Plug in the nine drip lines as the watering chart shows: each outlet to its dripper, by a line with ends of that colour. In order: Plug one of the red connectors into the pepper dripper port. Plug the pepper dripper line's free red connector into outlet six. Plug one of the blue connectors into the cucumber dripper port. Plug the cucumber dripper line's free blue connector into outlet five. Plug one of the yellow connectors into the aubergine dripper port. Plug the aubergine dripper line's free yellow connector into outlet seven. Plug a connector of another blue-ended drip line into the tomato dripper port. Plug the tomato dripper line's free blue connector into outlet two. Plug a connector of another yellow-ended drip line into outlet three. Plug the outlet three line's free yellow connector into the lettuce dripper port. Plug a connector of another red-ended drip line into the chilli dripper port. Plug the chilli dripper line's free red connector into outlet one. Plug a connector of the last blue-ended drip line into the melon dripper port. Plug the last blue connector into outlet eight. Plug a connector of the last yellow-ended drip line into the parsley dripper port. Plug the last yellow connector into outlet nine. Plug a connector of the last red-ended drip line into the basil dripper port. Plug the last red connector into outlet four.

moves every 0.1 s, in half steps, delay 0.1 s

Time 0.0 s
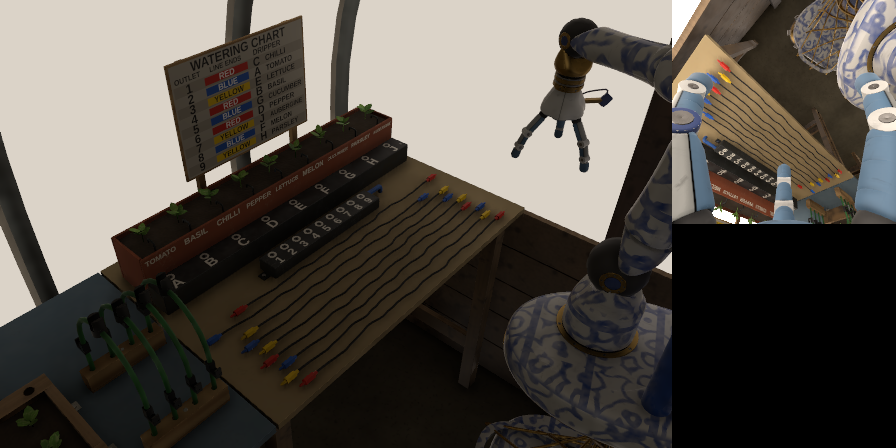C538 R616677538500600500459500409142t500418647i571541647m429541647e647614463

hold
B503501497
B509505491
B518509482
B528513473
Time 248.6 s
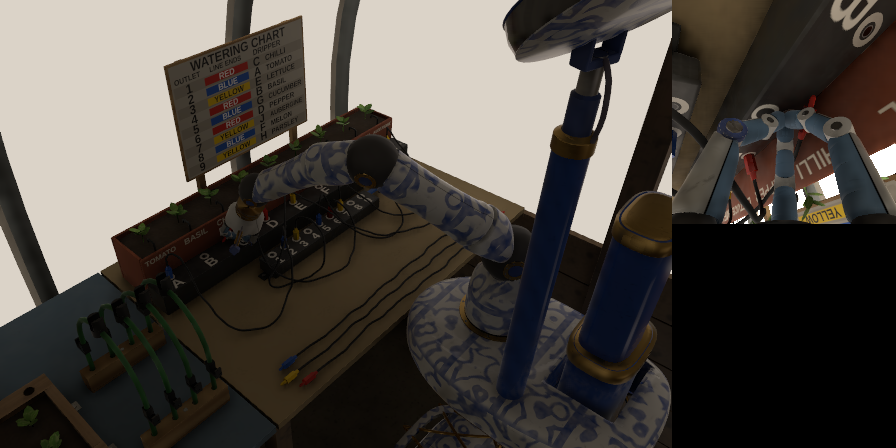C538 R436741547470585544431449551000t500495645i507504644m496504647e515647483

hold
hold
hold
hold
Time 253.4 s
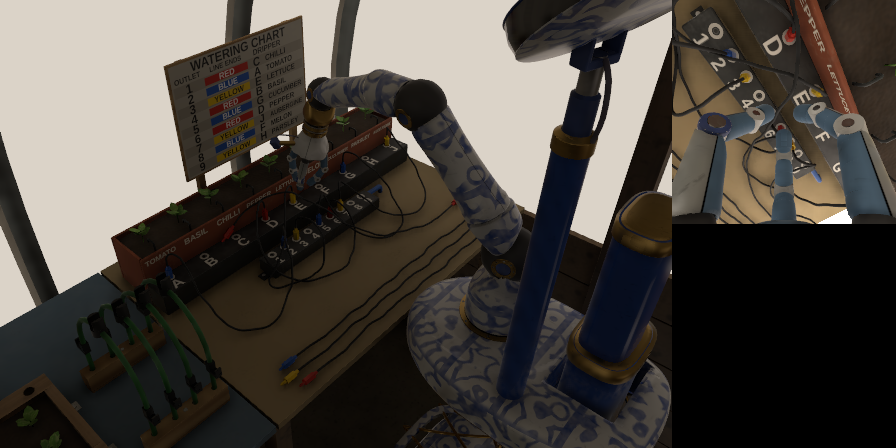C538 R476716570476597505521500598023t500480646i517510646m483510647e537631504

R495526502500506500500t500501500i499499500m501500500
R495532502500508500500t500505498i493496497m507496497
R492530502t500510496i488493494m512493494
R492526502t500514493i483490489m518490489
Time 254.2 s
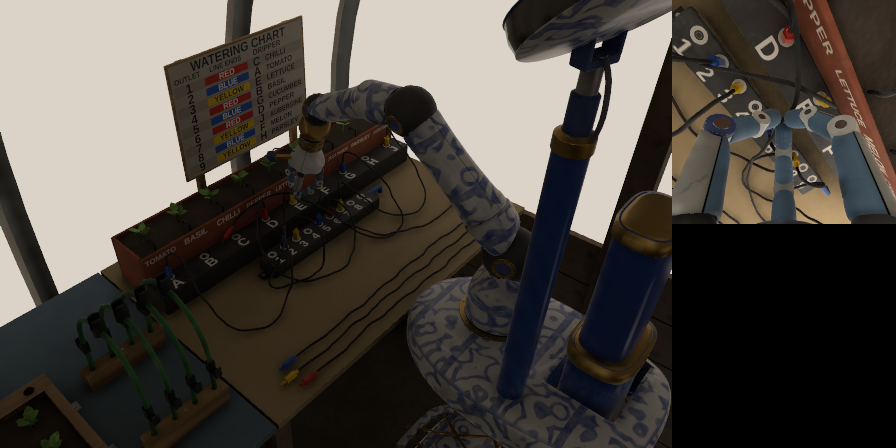C538 R473726570477597506526500597011t500485645i511506644m489506645e533635506

Ri503503502
hold
Ri502502501
hold
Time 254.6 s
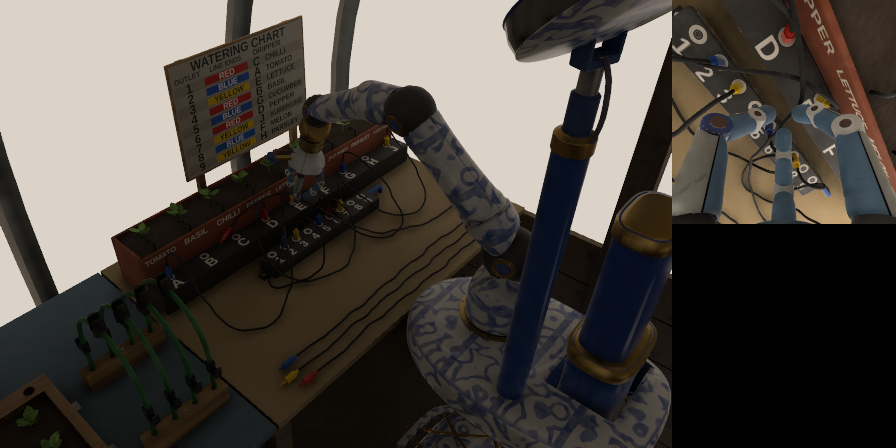C538 R473727570477597506526500597020t500482646i516509647m484509647e533635506

hold
R501500503
R501500507i501501500
R501502510
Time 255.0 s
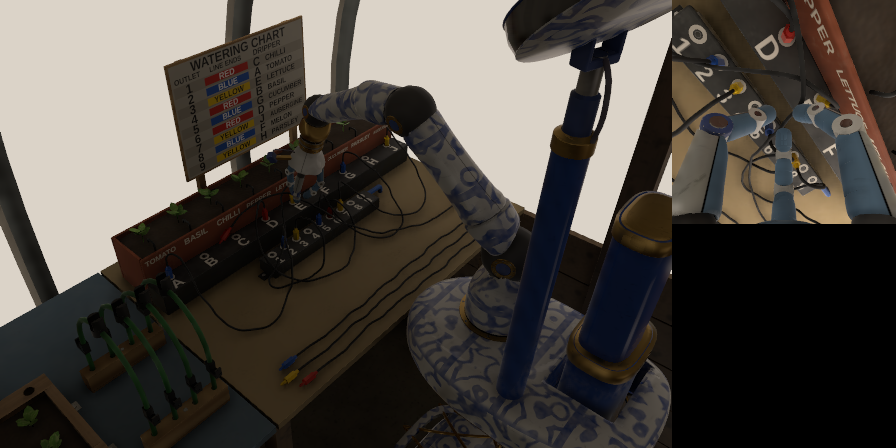C538 R473727570477597506526500597021t500482646i516510647m484509647e533635506

R502504508
R500506504
R498506503
hold
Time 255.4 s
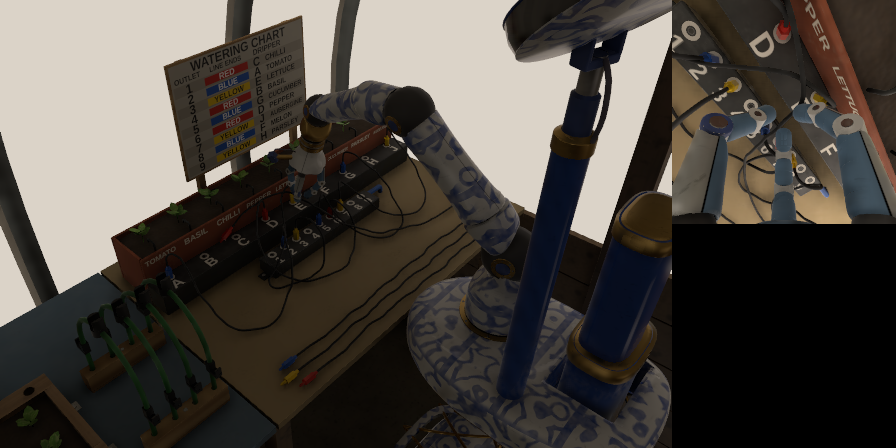C538 R474728572477597506526500597021t500482646i517510647m484509647e533636508

hold
Ri500501500
Ri499500500
hold
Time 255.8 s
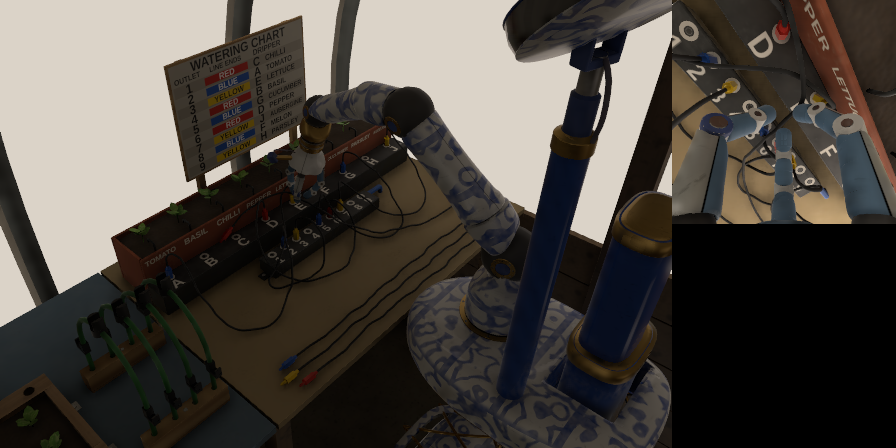C538 R473728572477597506526500597021t500482646i517510647m484509647e532636508

hold
Rt500499500i501501500m499501500
R503494499t500497500i503502500m497502500
R503488499i504502500
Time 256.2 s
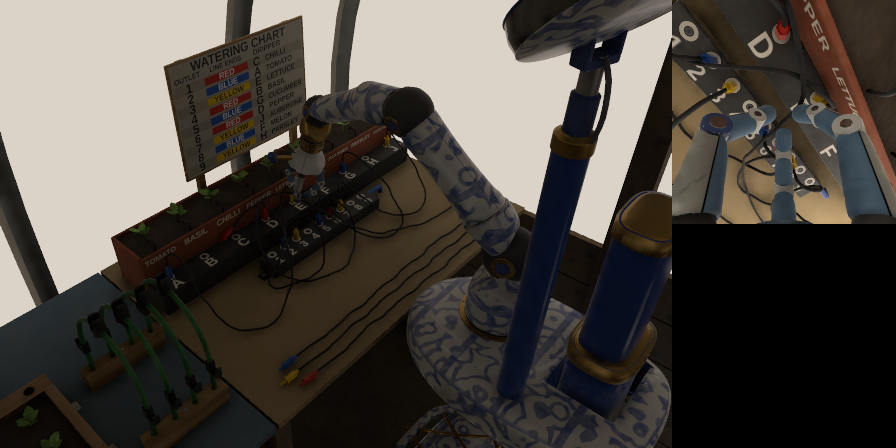C538 R473728572477597506526500597021t500482646i516509647m484509647e533636508

R505480498i504502500
R505476498i503502500
R505480498i501501500
R503486499i499500500
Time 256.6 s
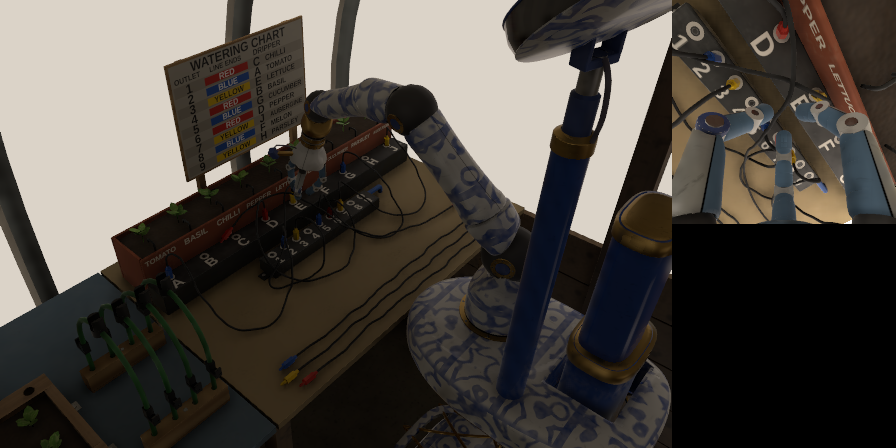C538 R474724572477597506526500597027t500479646i520511646m481511647e534635507

R502492501i499499500
hold
hold
hold
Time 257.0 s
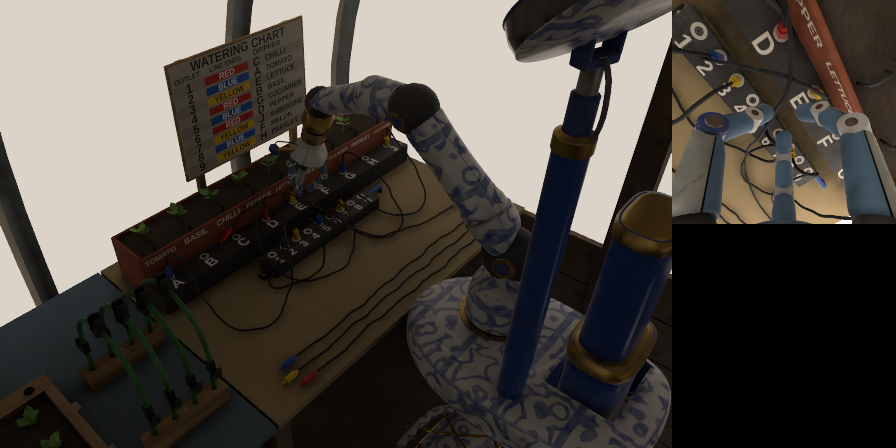C538 R475722572477597506526500597027t500479646i519511646m481511647e535634507

R499502497
R496508495
R494514494
R495520497
R496520500
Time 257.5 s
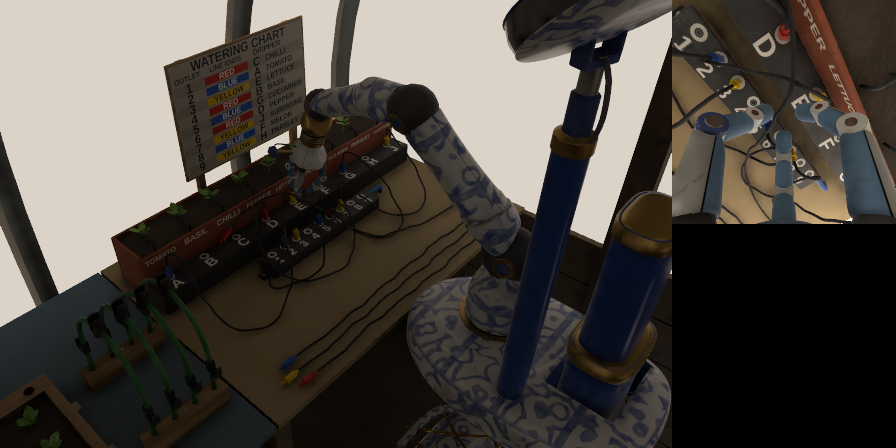C538 R474724571477597506526500597027t500479646i519511646m481511647e534635506

R496516502
hold
hold
hold
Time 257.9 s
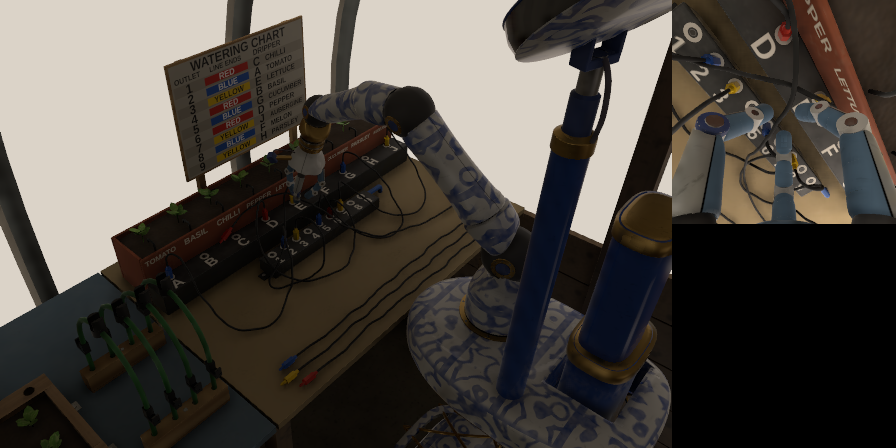C538 R473728571477597506526500597027t500479646i519511646m481511647e533636507

Rt500504500i496498500m505498500
hold
Rt500504500m505497500
Rt500504500i496498500m505497500
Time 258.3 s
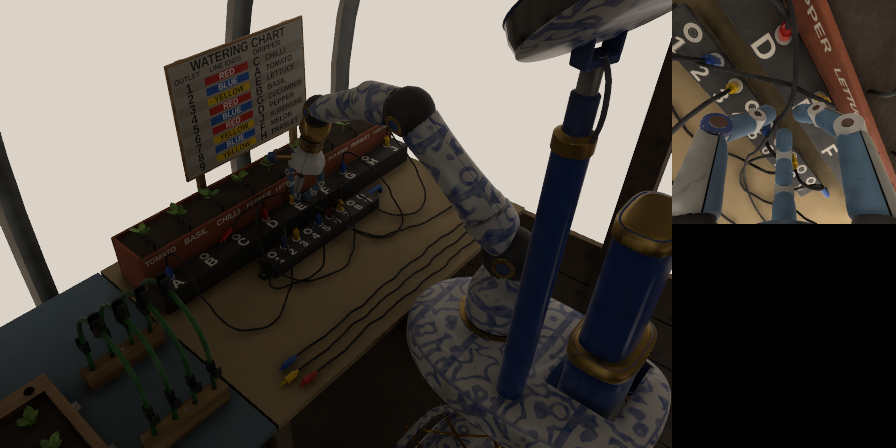C538 R473727571477597506526500597020t500482646i516509646m485509647e533636507

Rt500504500i496498500m505497500
Rt500504500i496498500m505497499
Rt500504500i496498500m505497499
Rt500504500i496498500m505497500
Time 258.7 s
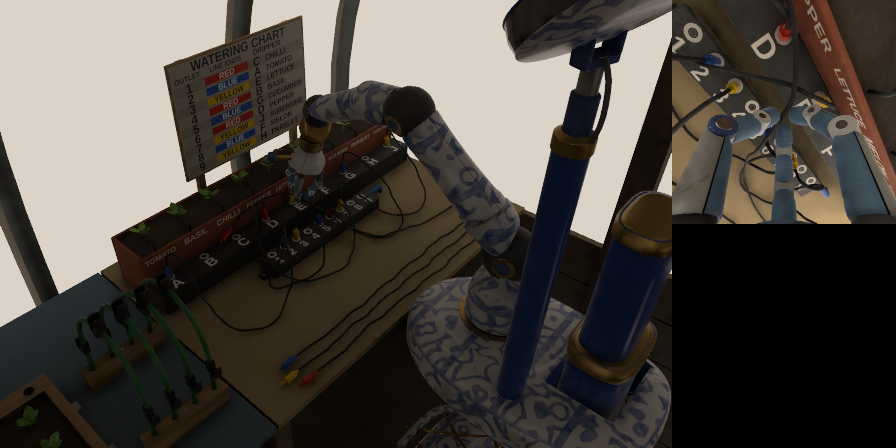C538 R473727571477597506526500597010t500487646i512507646m490506647e533636507

Rt500504500i496498500
Rt500504500i496497500m504498500
Rt500505500i495497500m505497500
Rt500505500
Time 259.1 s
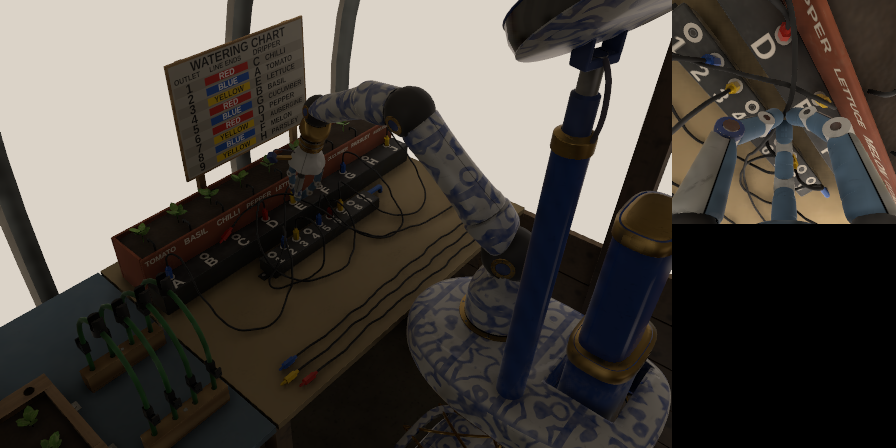C538 R473727571477597506526500597002t500490647i509506647m494504647e533636507

Rt500506499i494496499m505496499
Rt500507499i492495499
Rt500503498i492495498
Rt500507497i491495495m507495496
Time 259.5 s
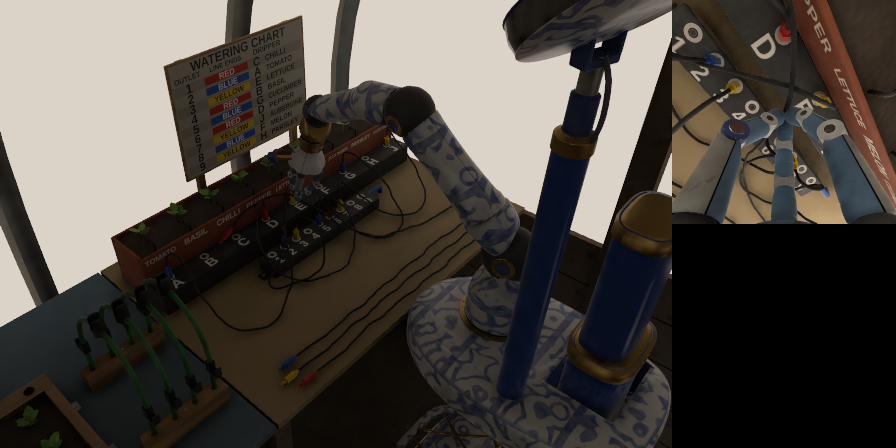C538 R473727571477597506526500597000t500492649i508505650m495503649e533636507

Rt500512494i487492491m513492492
Rt500515493i483491489m517490490
hold
hold
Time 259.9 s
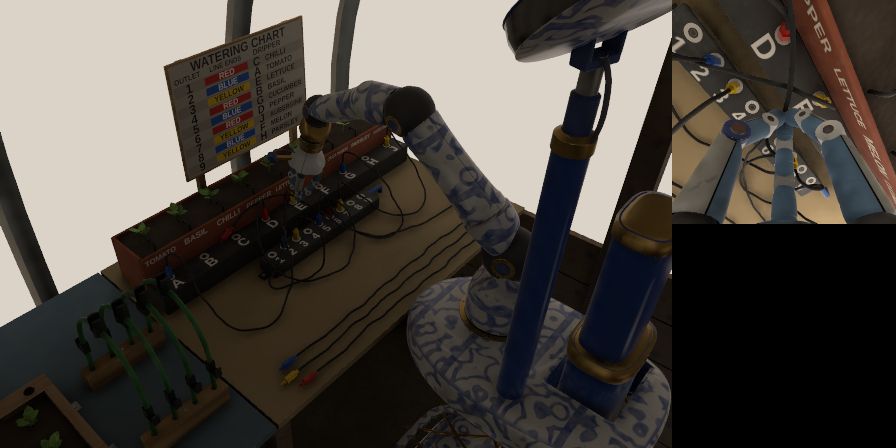C538 R473727571477597506526500597000t500493648i507504649m496503649e533636507

hold
Rm516490489
hold
hold
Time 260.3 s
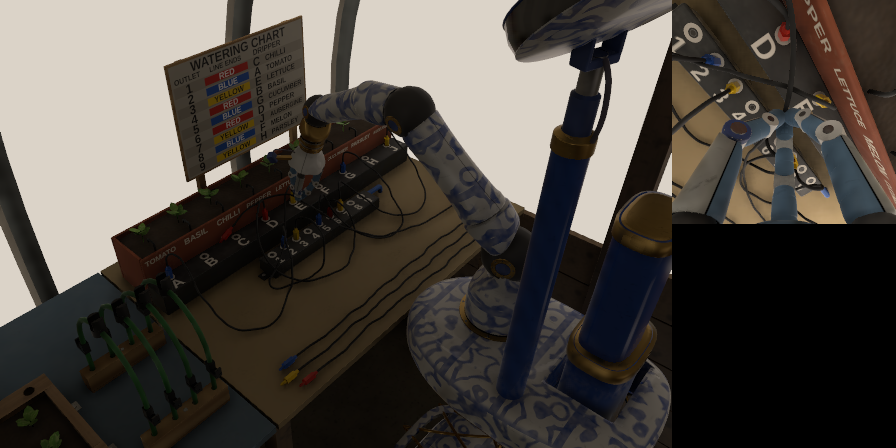C538 R473727571477597506526500597000t500493648i507505649m496503649e533636507

hold
hold
hold
hold
R498494496503496499500
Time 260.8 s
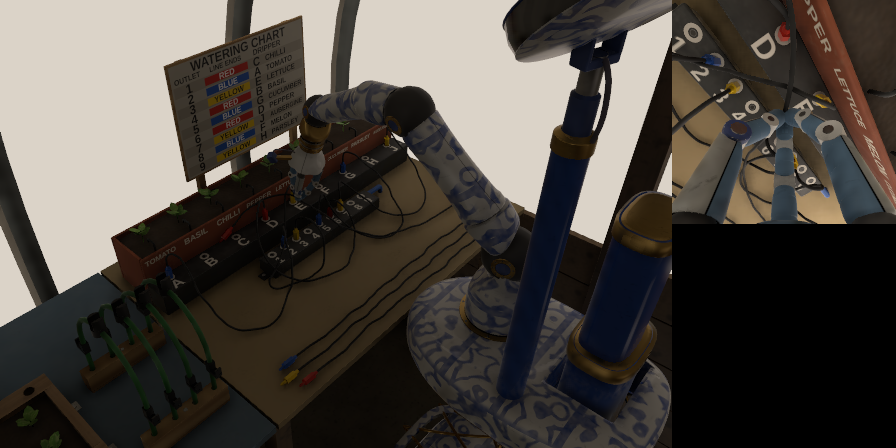C538 R473727571477597506526500597000t500493648i507505649m496503649e533636507

R497484494507492499500
R494472490511486497500
R490462485515480497500
R486452480519472495500
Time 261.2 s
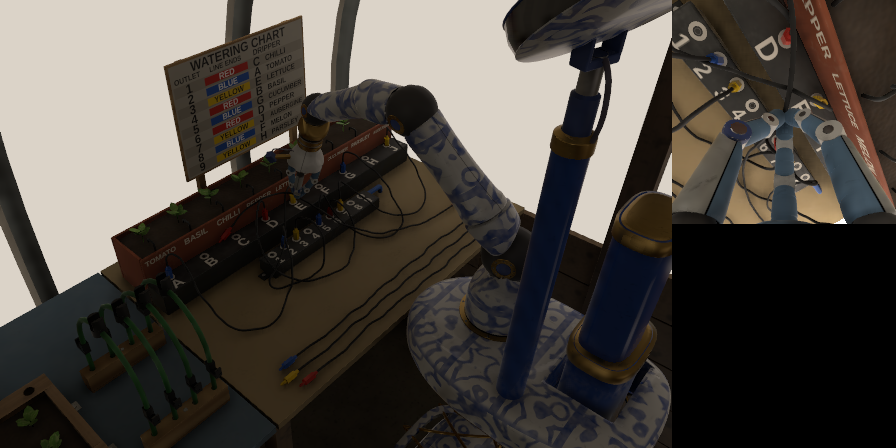C538 R473724570477597509520495598000t500493648i507505649m496503649e534634505

R486446476522468494500
R483444474521468496500e514478460
R479444472521466496500
R476446470520464497500
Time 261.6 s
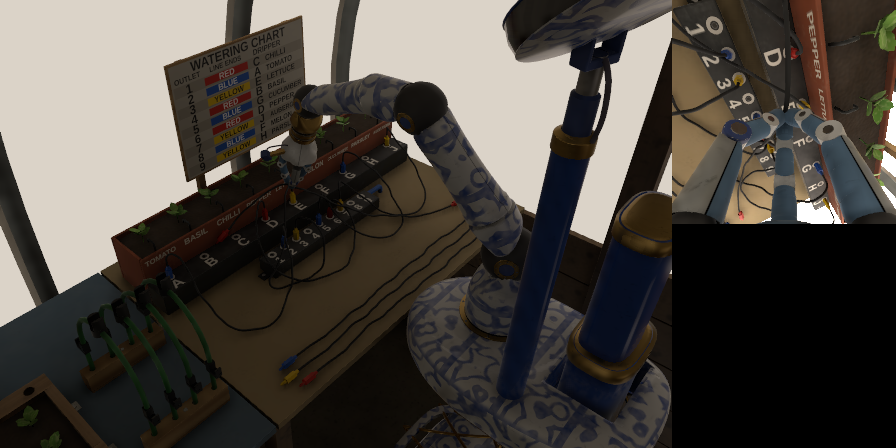C538 R469713565477595519496479598000t500493648i507505649m496503649e537629497

R474446469518464496500
R474446469517466498500
R472446468517468498500
R477446468515470497500
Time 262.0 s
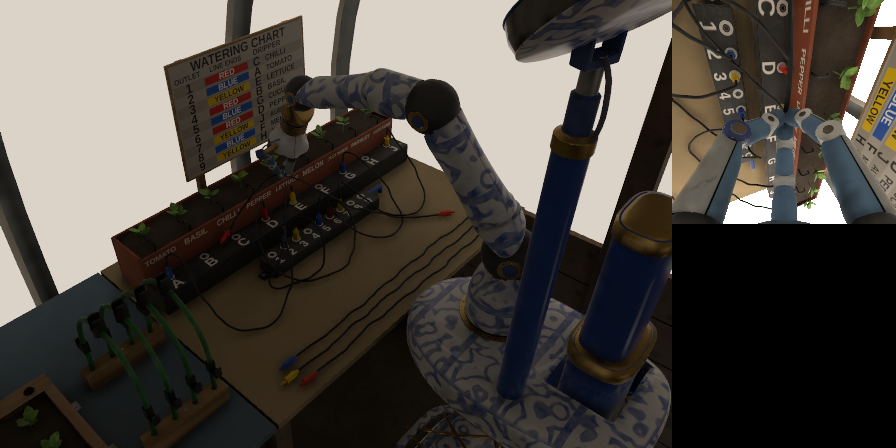C538 R463701559473593526470466589000t500493648i507505649m496503649e541625491

R483446470514474499500
R487448470513476498500
R491448472513478498500
R497452473512482500500
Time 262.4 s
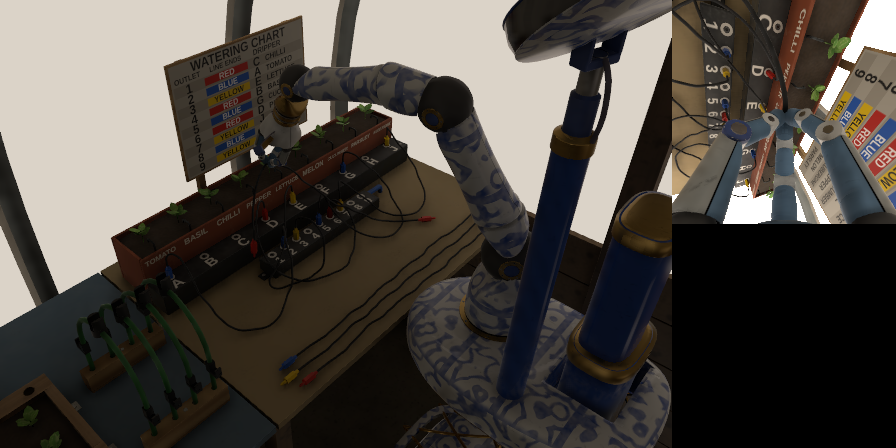C538 R459689552468590530452457576000t500493648i507505649m496503649e546622487

R506454473510484499500
R509460475508486498500
R512470479507490499500
R511480485504492500500
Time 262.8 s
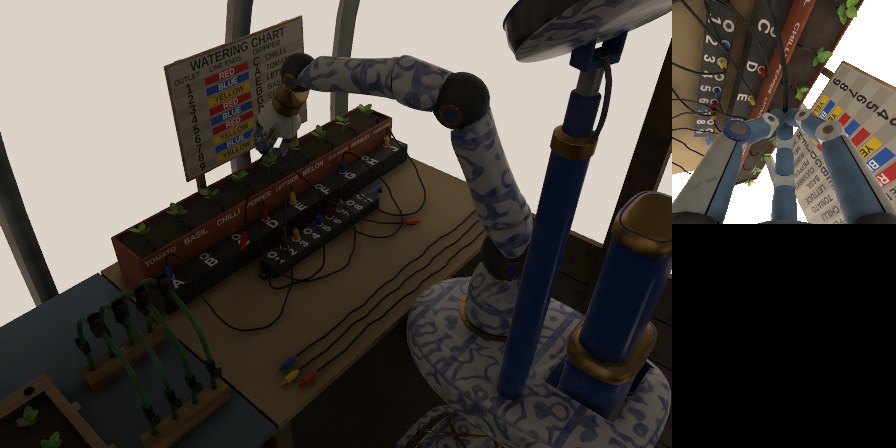C538 R460678546465587533442452565000t500493648i507505649m496503649e552619484

R508486491503494499500
R502492497
hold
R500500500
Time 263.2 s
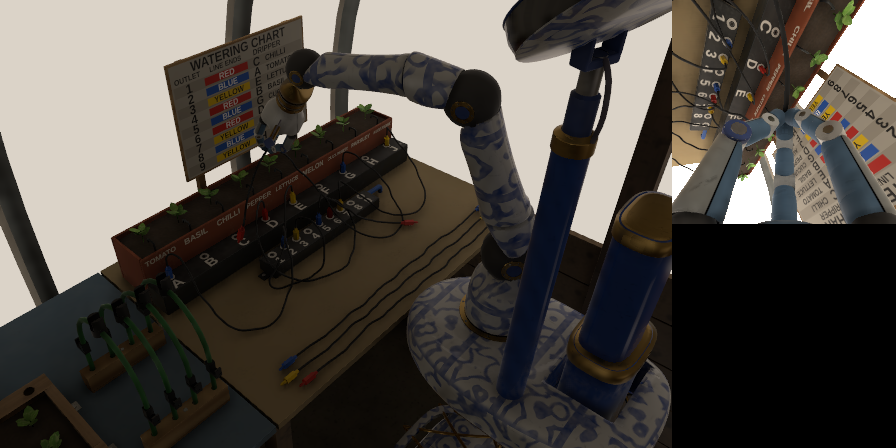C538 R461675544463586534439450561000t500493648i507505649m496503649e555617483

hold
hold
hold
hold
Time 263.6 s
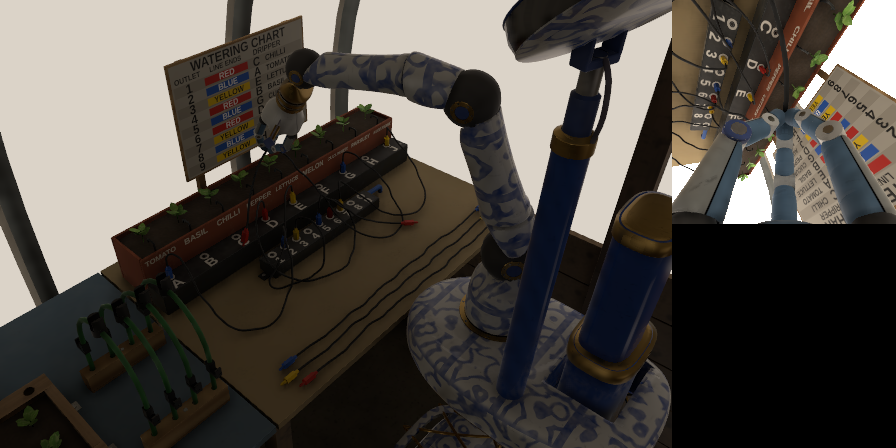C538 R461675544463587534439450561000t500493648i507505649m496503649e555617483

hold
hold
hold
hold
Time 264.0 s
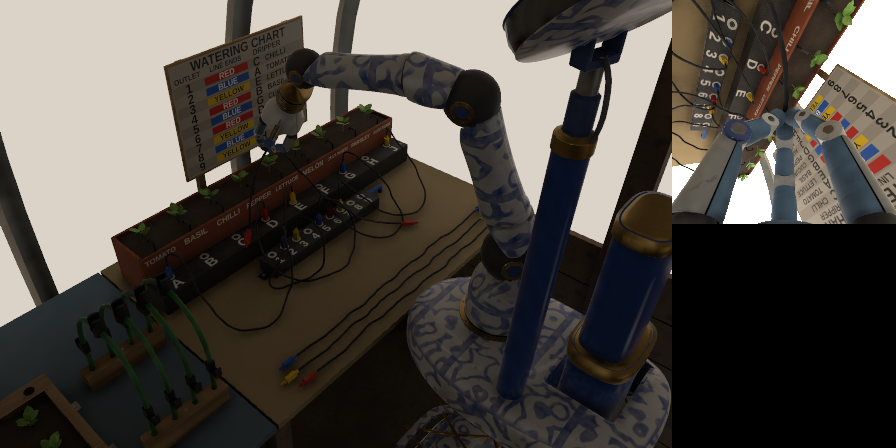C538 R461675544463587534439450561000t500493648i507505649m496503649e555617483

hold
hold
hold
hold
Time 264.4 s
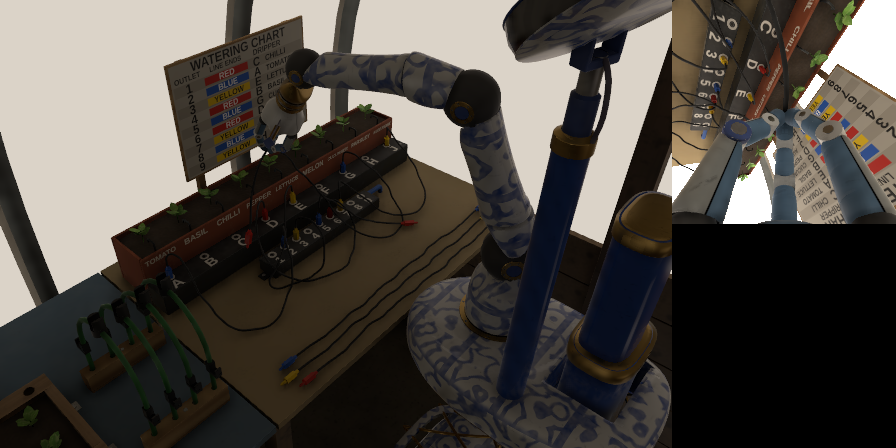C538 R461675544463587534439450561000t500493648i507505649m496503649e555617483

hold
hold
hold
hold
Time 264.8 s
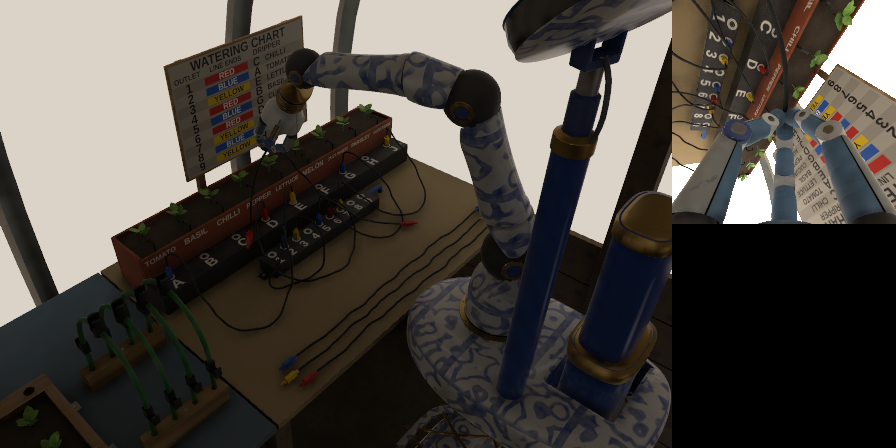C538 R461675544463587534439450561000t500493648i507505649m496503649e555617483

hold
hold
hold
hold
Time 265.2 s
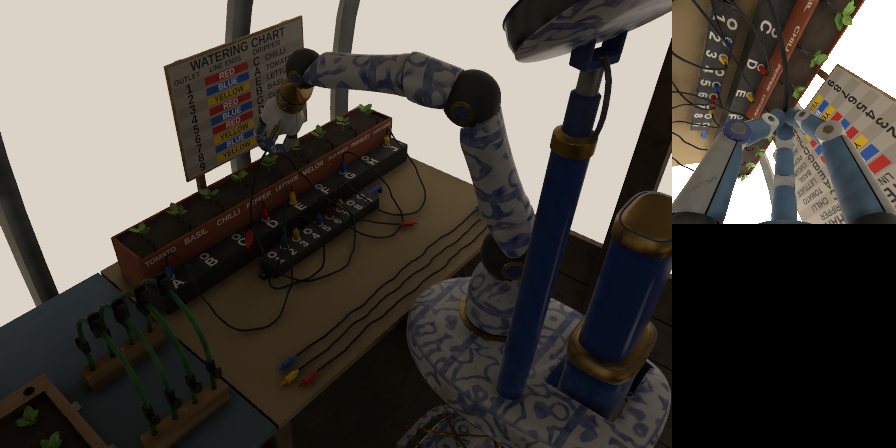C538 R461675544463587534439450561000t500493648i507505649m496503649e555617483

hold
hold
hold
hold
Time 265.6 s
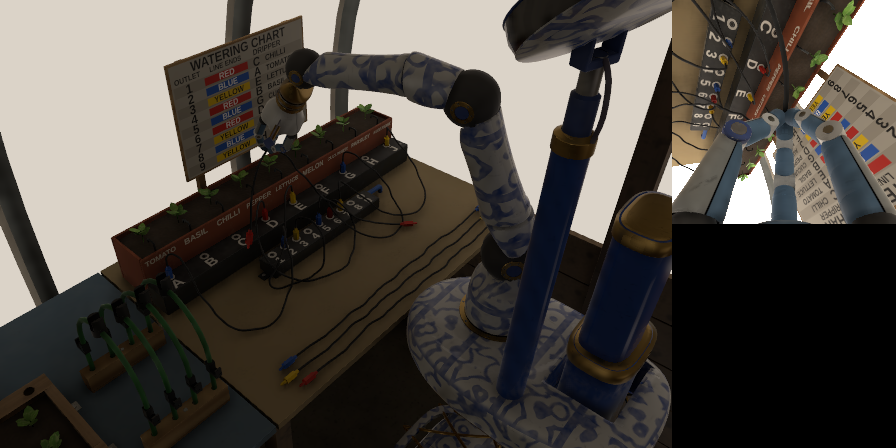C538 R461675544463587534439450561000t500493648i507505649m496503649e555617483

hold
hold
hold
hold
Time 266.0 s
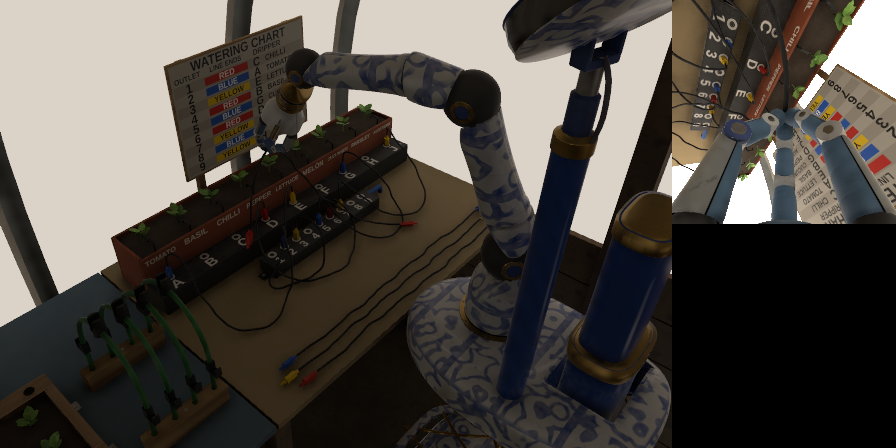C538 R461675544463587534439450561000t500493648i507505649m496503649e555617483

hold
hold
hold
hold
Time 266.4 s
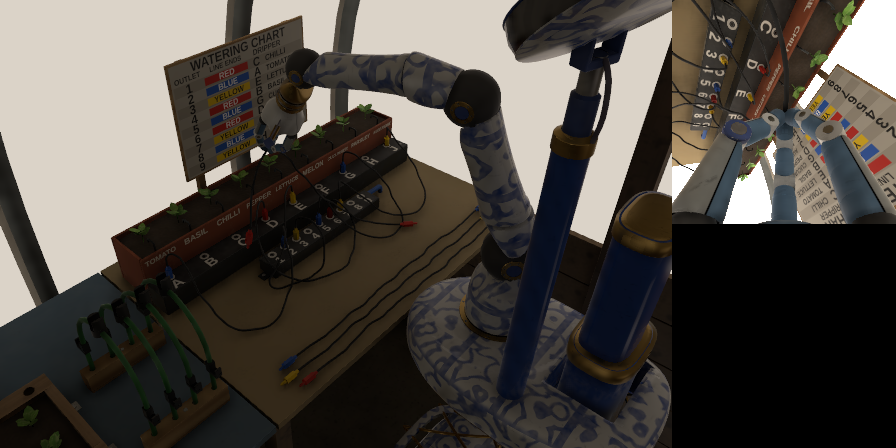C538 R461675544463587534439450561000t500493648i507505649m496503649e555617483

hold
hold
hold
hold
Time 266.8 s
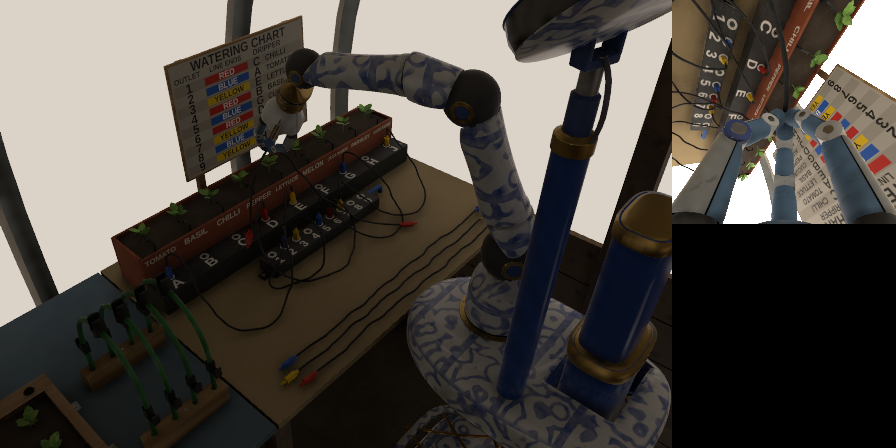C538 R461675544463587534439450561000t500493648i507505649m496503649e555617483

hold
R503500490498500499500
R506502478498500496500
R511504460495500493500
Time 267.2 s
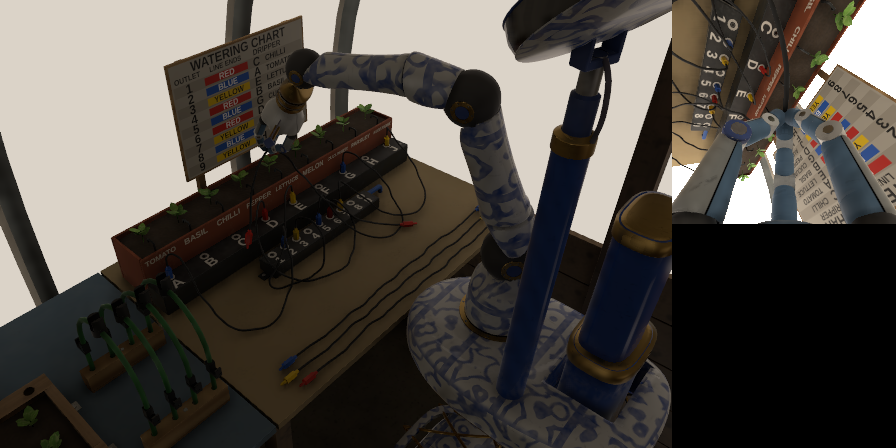C538 R461675543464587534439451562000t500493648i507505649m496503649e555617483

R515504444492500491500
R519504430490498490500
R520508420490498490500
R521514418489498487500
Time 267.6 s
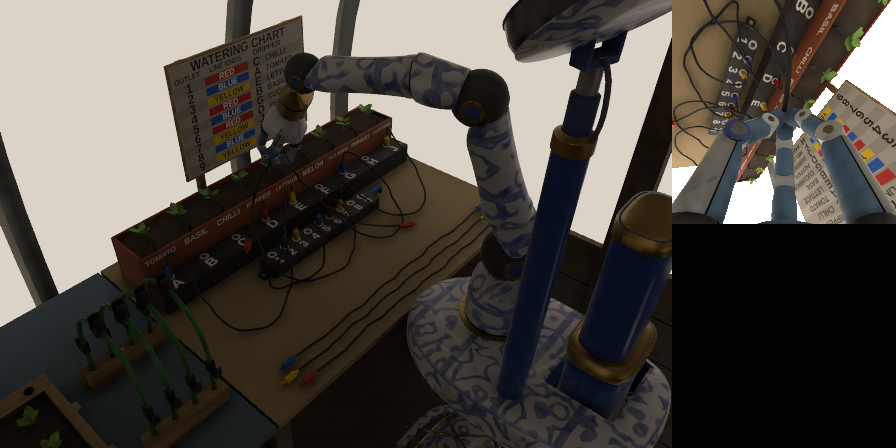C538 R465676531469591529435458564000t500493648i507505649m496503649e559616481

R522518421487498486500
R521524422487500486500
R521530422489498487500
R521534427489498487500
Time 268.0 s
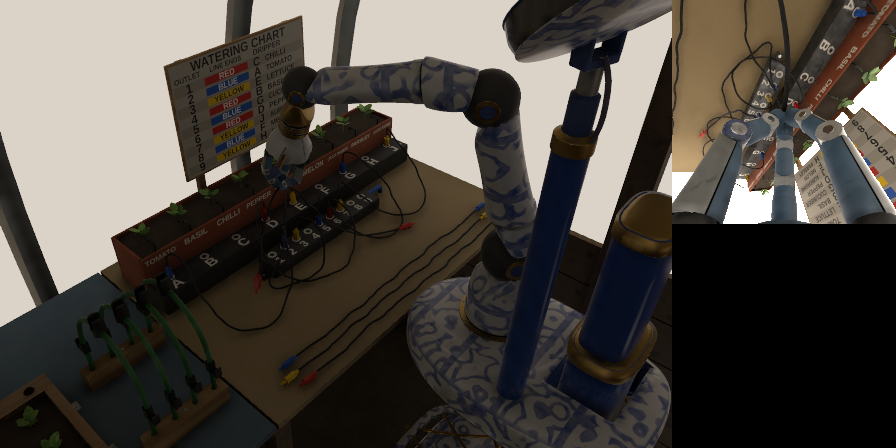C538 R470680513478595521431469566000t500493648i507505649m496503649e562615478

R520536433488498489500
R516540443490500490500
R513542452492500491500
R509540468492500493500
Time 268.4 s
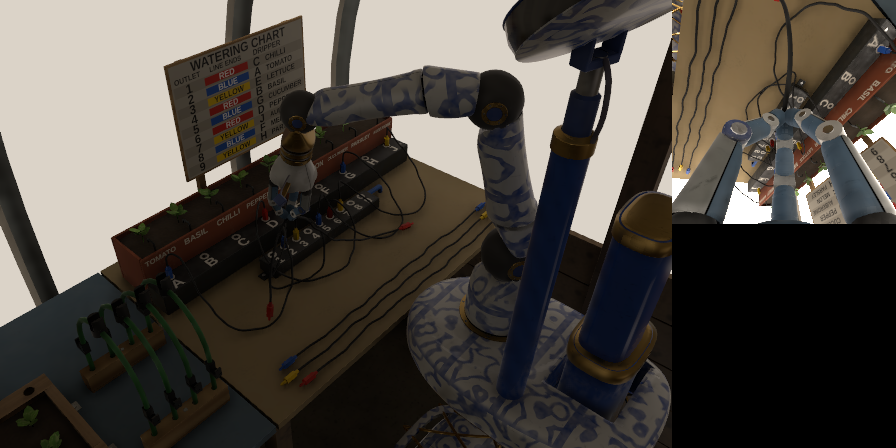C538 R474689497486598514429480567000t500493648i507505649m496503649e563615477

R505534482495500497500
R505526491497498498500
R503516495
R501506498498500499500
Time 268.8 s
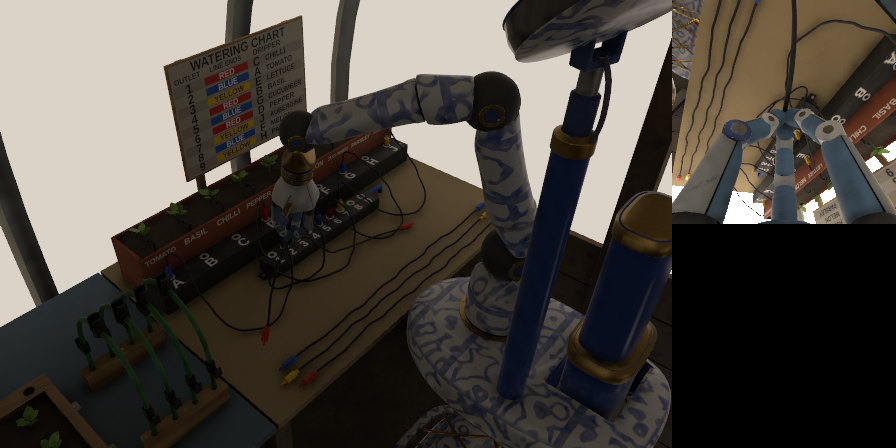C538 R476697492489599510428485567000t500493648i507505649m496503649e561615476

hold
R500500500
hold
hold
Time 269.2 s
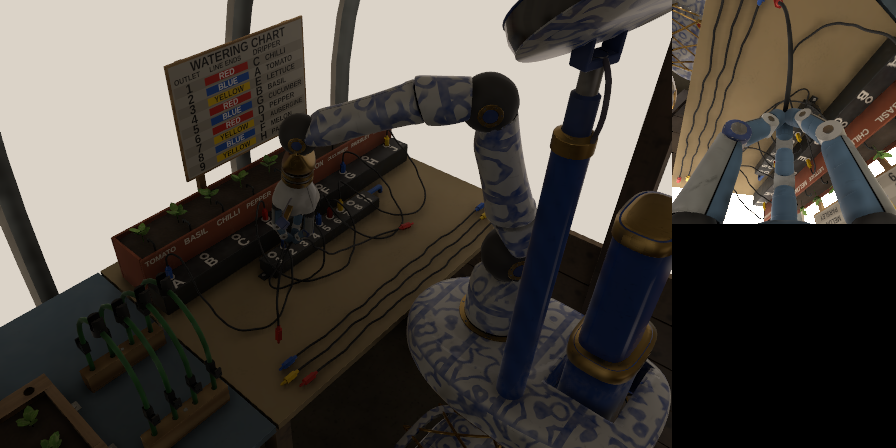C538 R476698492490599509428486568000t500493648i507505649m496503649e561616476

hold
hold
R501504503
R500512504
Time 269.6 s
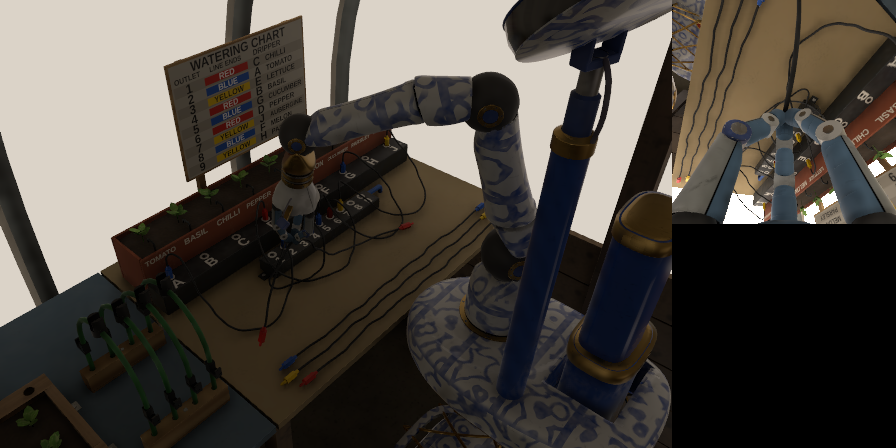C538 R476698492490599509428486568000t500493648i507505649m496503649e561616476

R501522510
R503530515
R509536521
R517540526
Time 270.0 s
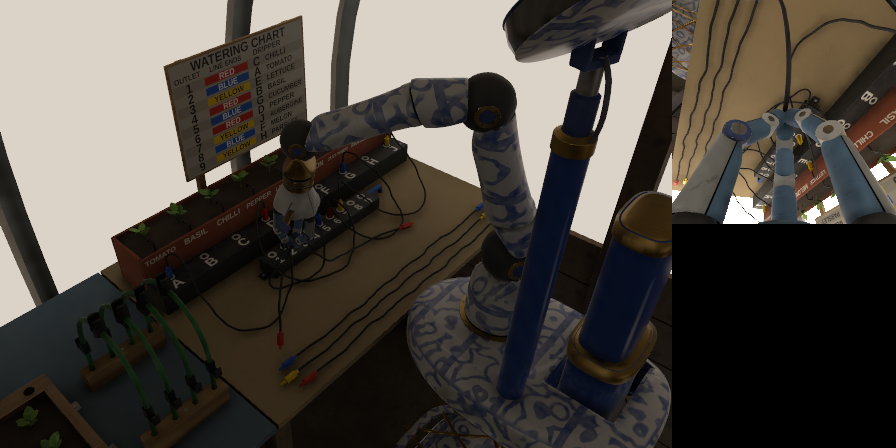C538 R477702494490599509428486568000t500493648i507505649m496503649e559616477

R528540532
R535540536
R539540536
R540540534
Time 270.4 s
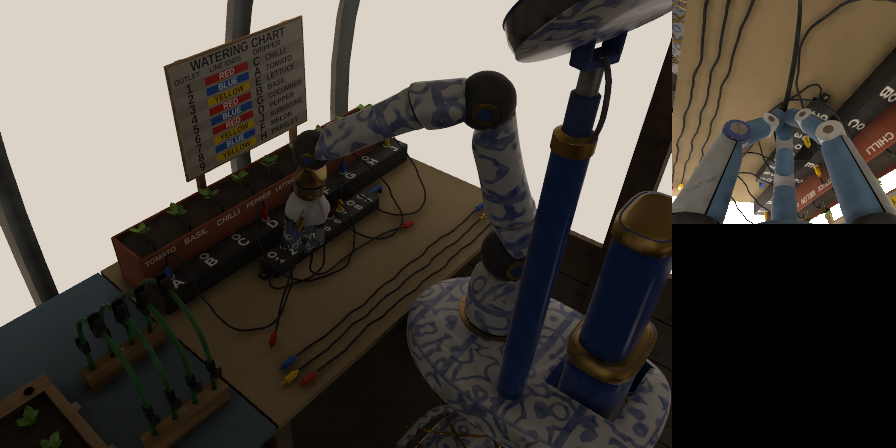C538 R482712501490599509428486568000t500493648i507505649m496503649e560616478

R541542533
R541546530499500497500
R537550528
R534552526499500497500
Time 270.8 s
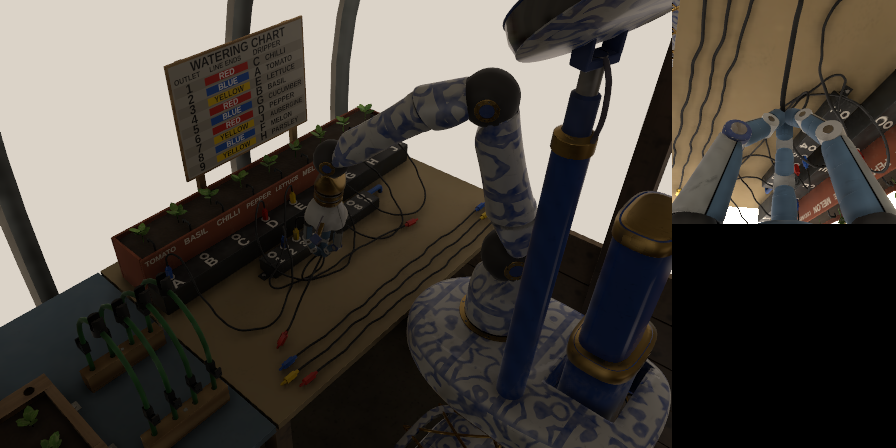C538 R491721508490599509427487568000t500494648i507505649m496503649e562615480

R531552522
R528554520498500499500
R524556518497500498500e465512505
R521556516498500496500
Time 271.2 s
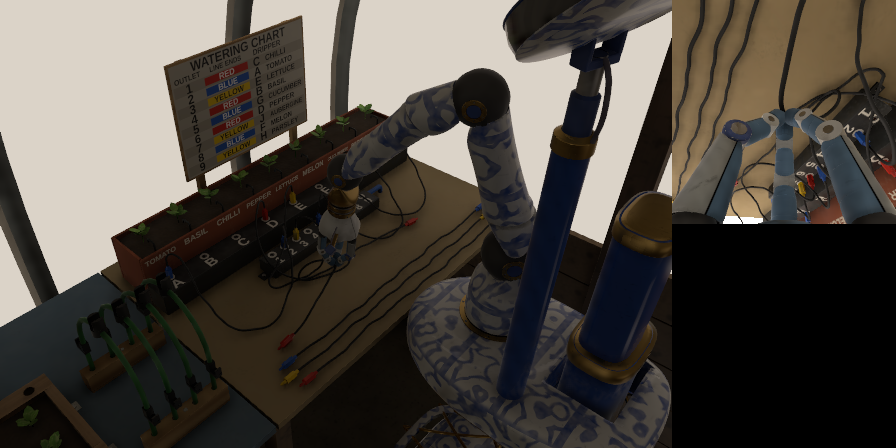C538 R498733513491599508427488568000t500493648i507505649m496503649e558617482

R519554515499500497500
R519548515498500499500
R515542513498500499500
R512536511499500497500
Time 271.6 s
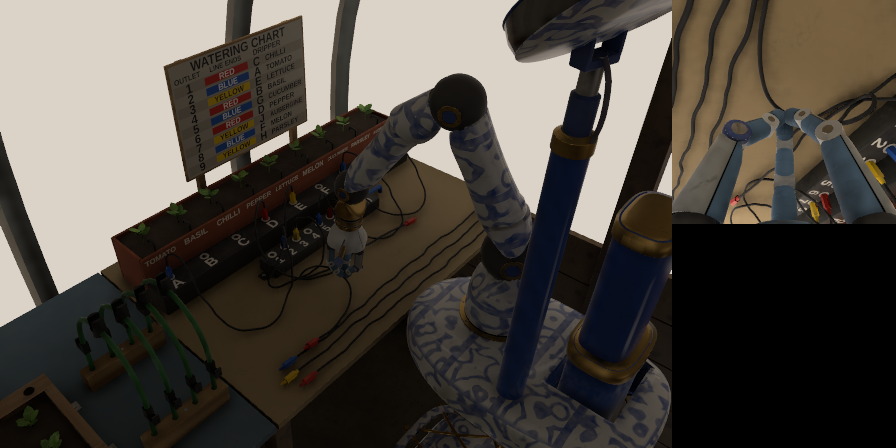C538 R503746517493600506427491568000t500494648i507504649m496503649e549620485

R510530510
R508524509498500499500
R506516506
R502508504
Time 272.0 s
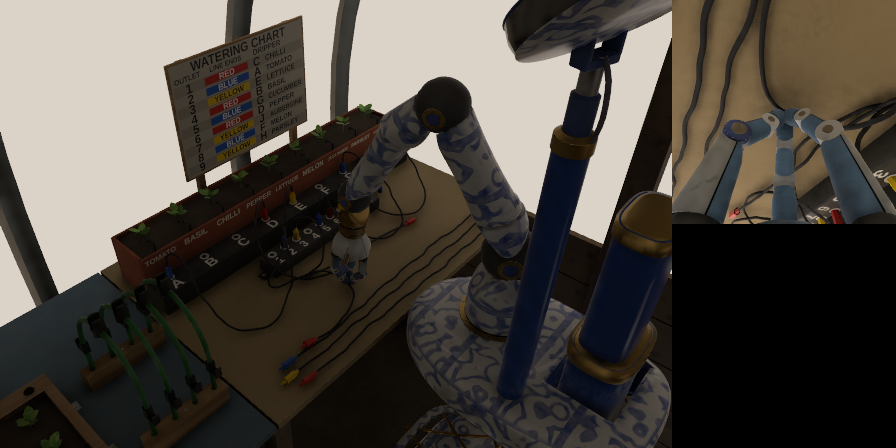C538 R505753519495600505427493568000t500494648i507504649m496503649e544623488

R502504501
hold
hold
hold
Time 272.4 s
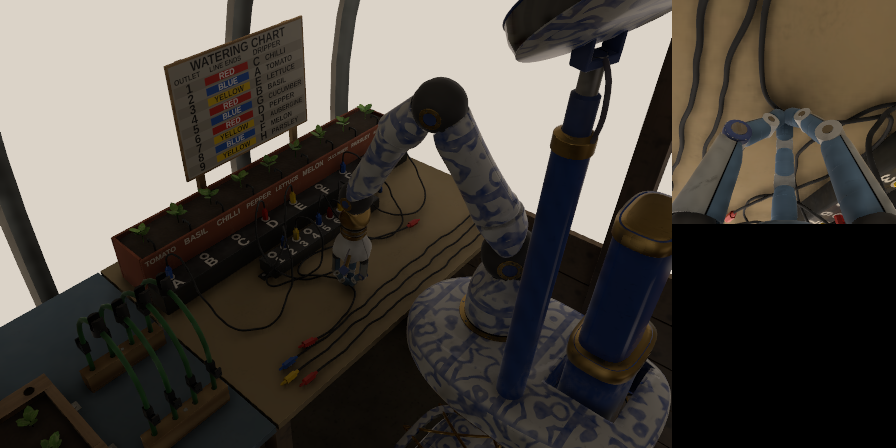C538 R505754520495600505427493568000t500494648i507504649m496503649e543623489

hold
hold
hold
Rt500502499i497498498m501498498
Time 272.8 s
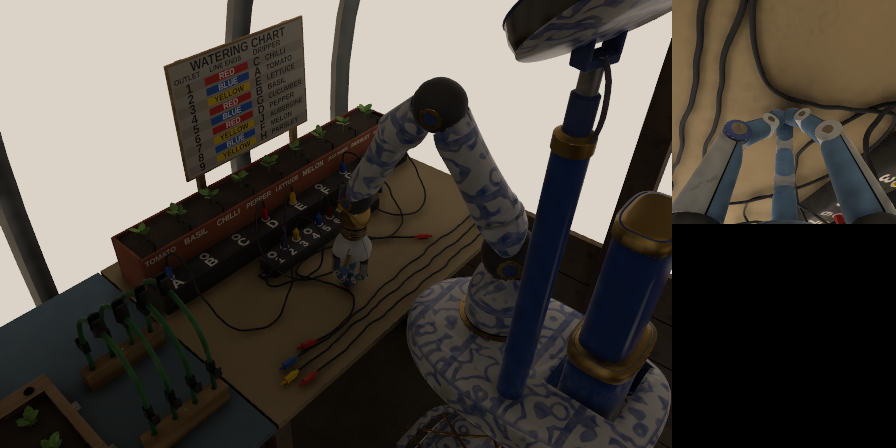C538 R505754520495600505427493568000t500494648i507504649m496504649e543623489

hold
Rm501498497
R500498500
R500490500t500497499i502501499m497501499
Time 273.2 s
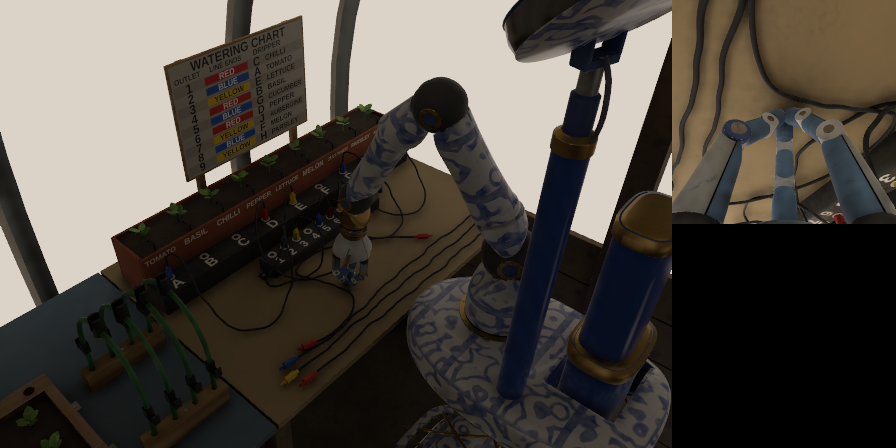C538 R505754520495600505427493568000t500493648i507504649m494504649e543623489

R500478500t500485499i511507499m488506499
R500464500499502502500t500479499i518510498m482510499
R501452498498504503500t500481499i516510499m483509499
R499448493493512505500
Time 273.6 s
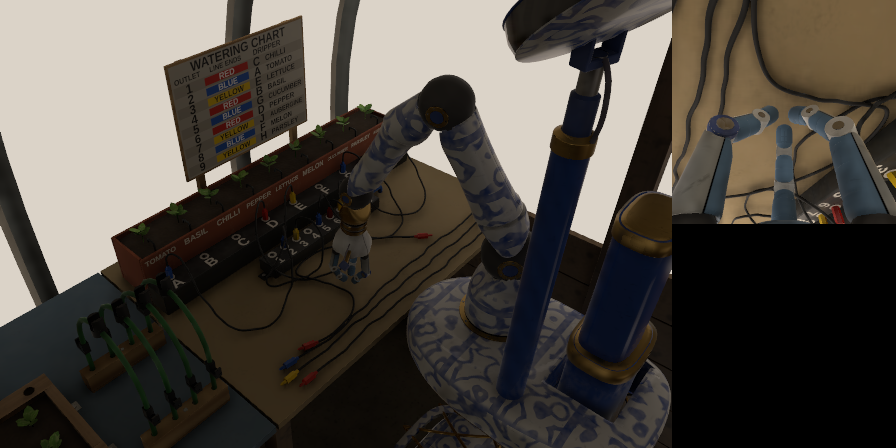C538 R505749519494600504427493568020t500481648i515509647m485509647e547621487

R494454485488522505500i505503500
R489468480483534506500
R486482472477542508500
R486492469473548508500
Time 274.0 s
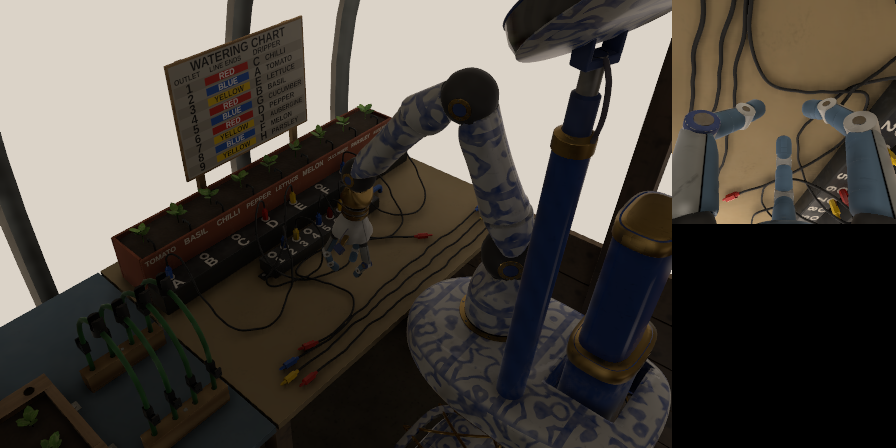C538 R504740516490599497440496580043t500470647i525515647m474515647e555618486

R486498467470552508500
R486500464468550507500
R486498464469550506500
R485498466471550502500
